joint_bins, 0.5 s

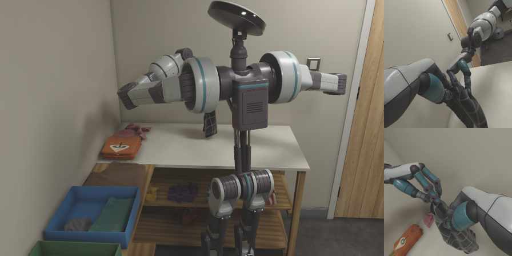R joints 58 68 -65 119 75 -19 66, 612 -137 1116, 0 86 -51, 100 1 1, 0, tips 20 47 154, 30 63 155, 6 60 154. L joints 76 30 -61 100 89 -60 -17, 647 -105 1179, 1 -27 -96, -21 94 -26, 0, tips 21 -48 154, 30 -66 156, 5 -60 153. Torso joints 562. Base. Camera -1352 651 1815, 87 -28 -41, -30 -95 0

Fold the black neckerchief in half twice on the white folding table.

127 134 144 147 59 89 189 0 128 128 128 128 128 128 128 128 128 130 134 122 148 81 137 207 0 128 128 128 128 128 128 128 128 128 127 128 128 128
